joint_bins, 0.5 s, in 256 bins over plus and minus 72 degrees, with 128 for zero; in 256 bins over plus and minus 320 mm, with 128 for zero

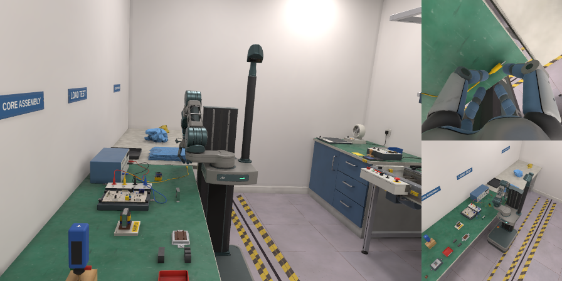R joints 88 85 31 106 5 49 91, -296 -183 56, 9 7 -99, -2 100 7, 25, tips 0 -22 158, 43 0 158, 0 22 157, -32 0 158. Torso joints 582. Base. Camera 1808 -324 607, -97 14 -18, 13 99 6

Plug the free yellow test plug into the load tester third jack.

128 128 136 129 128 120 127 41 128 128 128 128 128 128 128 128 128 128 128 128 128 128 128 128
